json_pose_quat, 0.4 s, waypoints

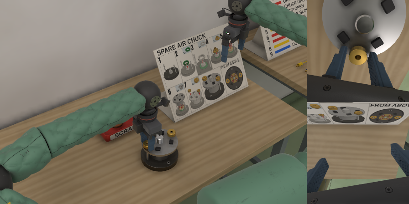R 532 -681 245, 0 0 -100, 0 -100 0, 110. L 546 -203 103, 0 0 -100, -96 29 0, 37. Camera -40 418 986, 52 -57 -64, -75 -67 -1
{"right": {"position": [0.532, -0.681, 0.245], "rotation": [0.001, -1.000, 0.000, 0.001], "gripper": 0.110}, "left": {"position": [0.546, -0.203, 0.103], "rotation": [0.000, 0.594, -0.804, -0.001], "gripper": 0.037}}

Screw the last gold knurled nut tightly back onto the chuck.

{"right": {"rotation": [0.000, -1.000, 0.000, 0.001]}, "left": {"position": [0.547, -0.203, 0.103], "rotation": [0.000, 0.887, -0.462, -0.003]}}
